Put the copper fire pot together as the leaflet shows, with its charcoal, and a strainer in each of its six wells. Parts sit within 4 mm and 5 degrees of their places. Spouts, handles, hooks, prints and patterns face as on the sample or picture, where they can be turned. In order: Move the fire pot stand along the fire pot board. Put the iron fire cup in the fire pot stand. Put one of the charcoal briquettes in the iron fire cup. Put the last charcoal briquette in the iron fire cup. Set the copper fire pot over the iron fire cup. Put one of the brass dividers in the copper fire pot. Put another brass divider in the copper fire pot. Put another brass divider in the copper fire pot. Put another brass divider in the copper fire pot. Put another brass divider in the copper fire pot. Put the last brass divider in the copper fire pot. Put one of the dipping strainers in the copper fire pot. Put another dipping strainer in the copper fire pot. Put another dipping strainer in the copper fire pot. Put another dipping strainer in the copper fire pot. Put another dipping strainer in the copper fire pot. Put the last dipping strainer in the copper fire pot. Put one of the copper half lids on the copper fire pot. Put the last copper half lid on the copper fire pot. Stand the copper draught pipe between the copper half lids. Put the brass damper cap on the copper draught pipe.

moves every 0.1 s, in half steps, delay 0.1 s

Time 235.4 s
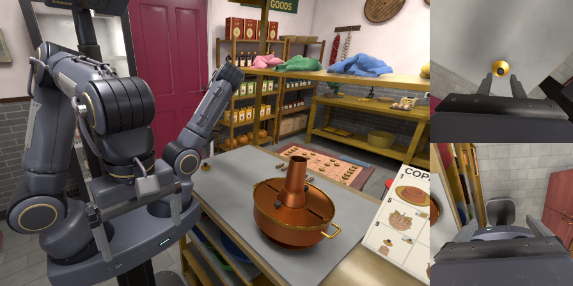C524 R471573316500600500421500439110e417506371 L489630502500600500459499409040e514520446

L500528500
L501516498
L501506498
L498502499
hold
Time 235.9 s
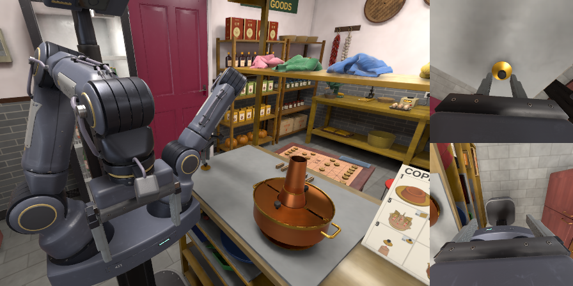C524 R471573316500600500421500439110e417506371 L488636502500600500459500409040e517525452

hold
hold
hold
L501498498
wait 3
L497514497
L497526497
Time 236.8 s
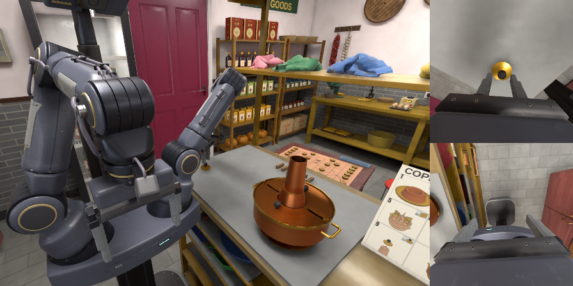C524 R471573316500600500421500439110e417506372 L489636502500600500459500409040e517525452

L497530497
L498524499
L498516499
hold
hold
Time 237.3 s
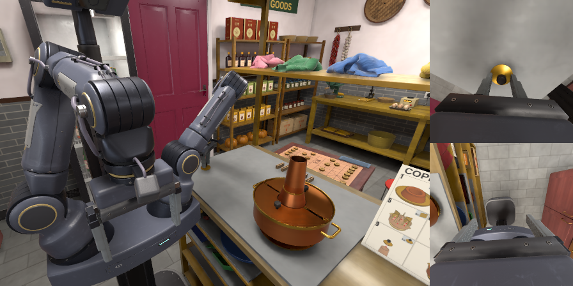C524 R471573316500600500421500439110e417506372 L489642502500600500459500409040e519528455

L499498498501498498469
hold
L498498499500500500500
hold
hold
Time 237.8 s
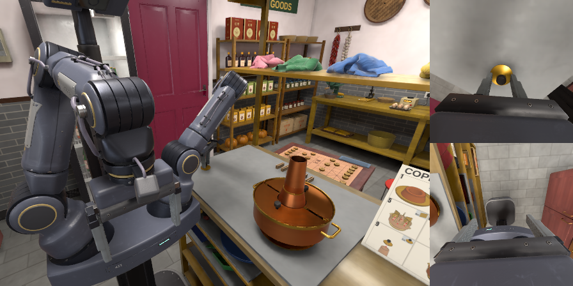C524 R471573316500600500421500439110e417506371 L489642502500600500459500409040e519528456

hold
hold
hold
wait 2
L499482498
L499460496
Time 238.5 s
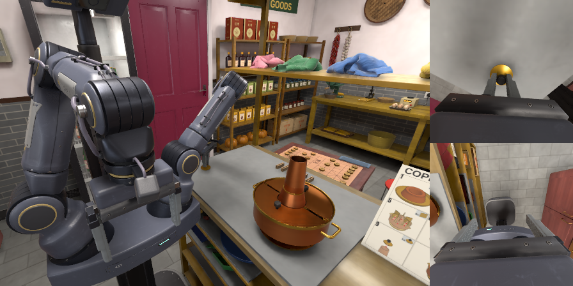C524 R471573316500600500421500439110e417506372 L489642502500600500459500409021e519528455

L506428487
L514406477
L526396464
L534404451
L538412442498500499500
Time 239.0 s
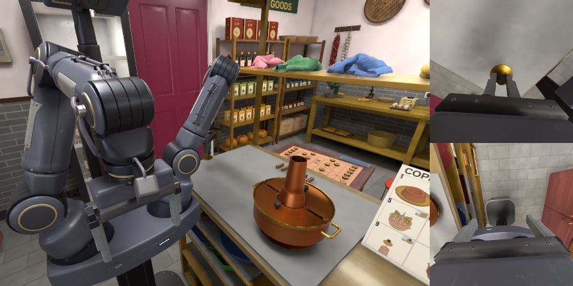C524 R471573316500600500421500439110e417506371 L493621496500600500459500409021e510514441

L539422440
L541426439e346466456
L544426435e386484455
L549426426
L552430423500500500500
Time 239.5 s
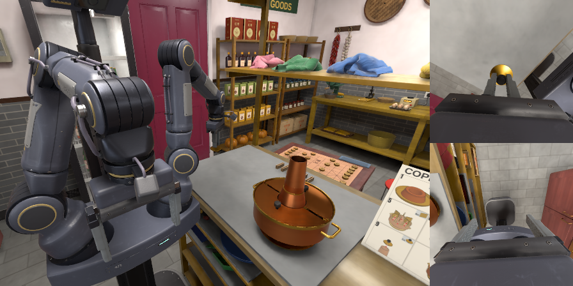C524 R471573316500600500421500439110e417506372 L504602481500600500459500409021e472501425

L555436419
L557438418
L557442418
L558444416
L560446415e495500497
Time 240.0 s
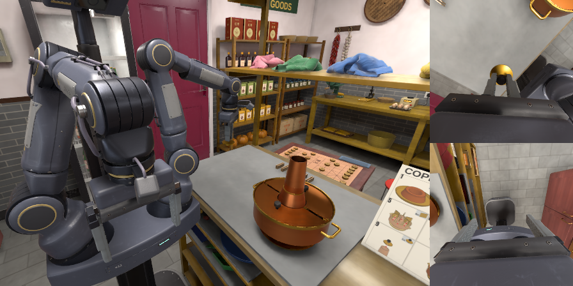C524 R471573316500600500421500439110e417506372 L518586460500600501459501409021e457501419

L560450415e506498500
L560452415e515498506
L561454411e522498512
L561456413
L561458413
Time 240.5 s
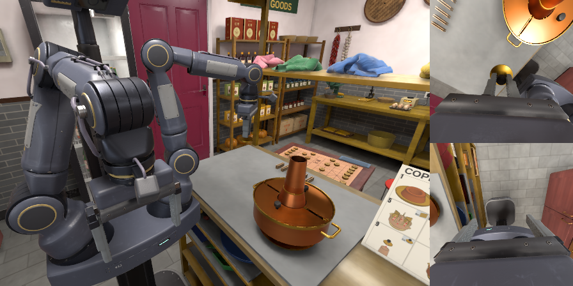C524 R471573316500600500421500439110e417506372 L534573438500600501459501409021e458501420

L560460415
L561462411
L561466411
L564468409
L563474411
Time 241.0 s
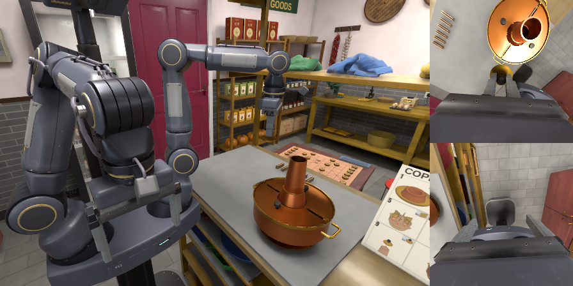C524 R471573316500600500421500439110e417506372 L550563415500600500459500409021e471501426

L564478409
L558494416
L549510426
L531524453
L512530478
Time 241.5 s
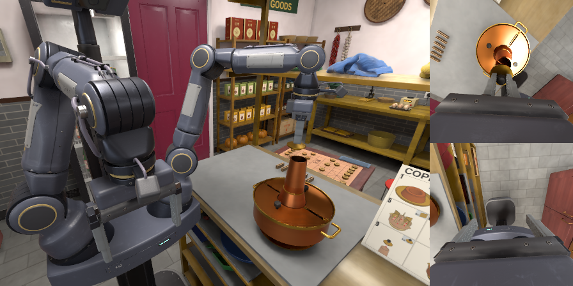C524 R471573316500600500421500439110e417506372 L566562394500600500459500409021e495506432

L499528496
L496516501
L498506501
L498502501
hold
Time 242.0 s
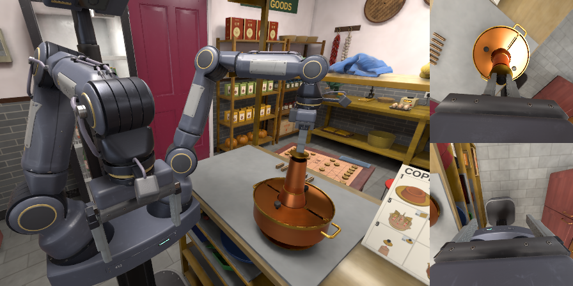C524 R471573316500600500421500439110e417506372 L567567393500600500459500409021e499507433

hold
L496496501
hold
hold
L496496501
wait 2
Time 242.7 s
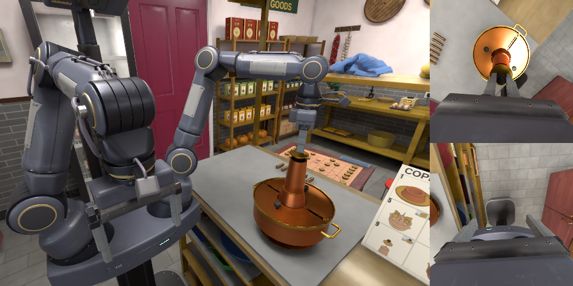C524 R471573316500600500421500439110e417506372 L567567393500600500459500409021e499507433

L496498501
hold
L496500501
L498506501
L498514501
L498516501
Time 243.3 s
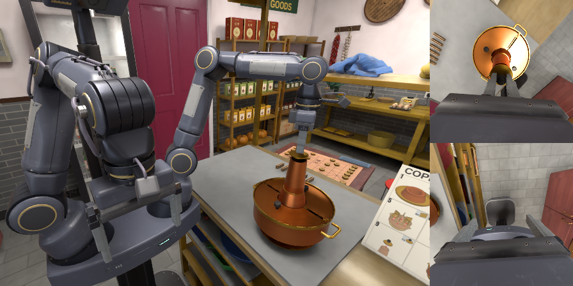C524 R471573316500600500421500439110e417506372 L567568393500600500459500409021e499507433

L498514501
L498508499
L496504499
hold
L496498501
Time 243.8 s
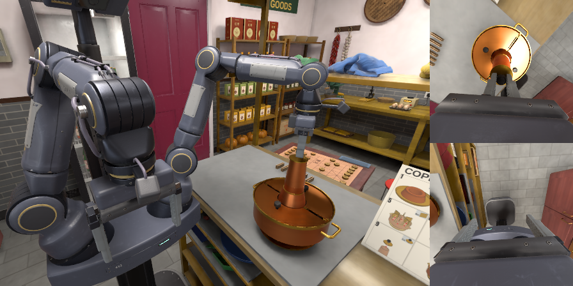C524 R471573316500600500421500439110e417506372 L567572393500600500459500409021e499507433

hold
hold
L496498501500500500517
hold
hold
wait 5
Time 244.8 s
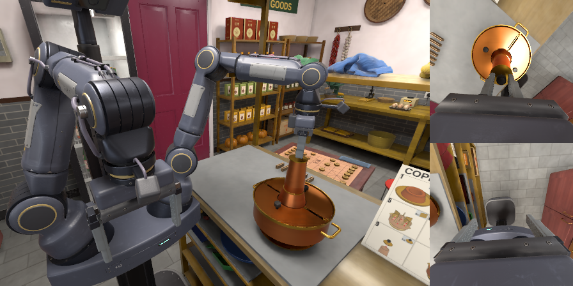C524 R471573316500600500421500439110e417506372 L567572393500600500459500409036e499507433

hold
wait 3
L496482499
L494464500
L482442504
L465430507500500500540
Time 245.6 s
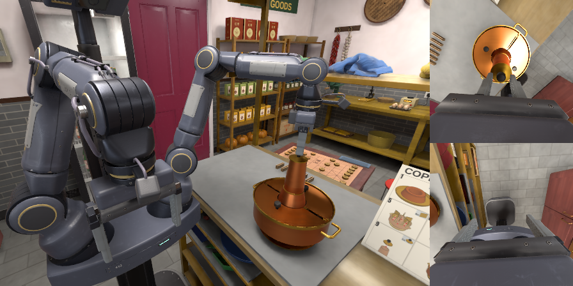C524 R471573316500600500421500439110e417506372 L566567393500600500459500409038e499507433

L436446514500500500540
L412474520500500500540e398472479
L407490521500500500540e389476472
L419494517500500500540
L443496512500500500540
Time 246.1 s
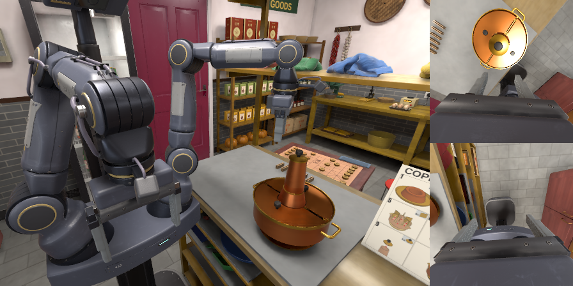C524 R471573316500600500421500439110e417506372 L549558397501600500459500409067e479502429

L462498509500500500536
L480498505
hold
hold
hold
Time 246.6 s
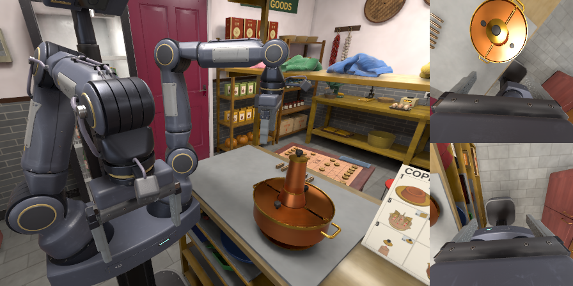C524 R471573316500600500421500439110e417506372 L542558399501600500459500409110e469501427

hold
hold
hold
hold
hold
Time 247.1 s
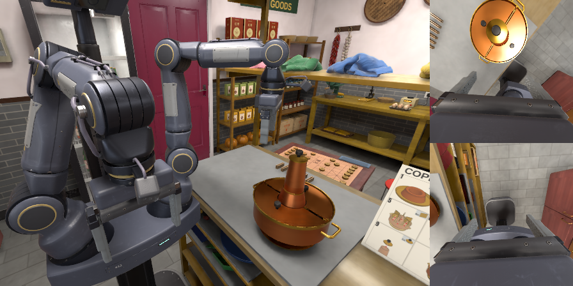C524 R471573316500600500421500439110e417506372 L542558399500600500459500409110e469501427

hold
hold
hold
hold
hold
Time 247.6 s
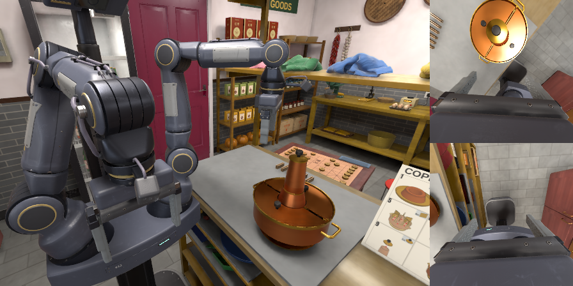C524 R471573316500600500421500439110e417506372 L542558399500600500459500409110e469501427

done
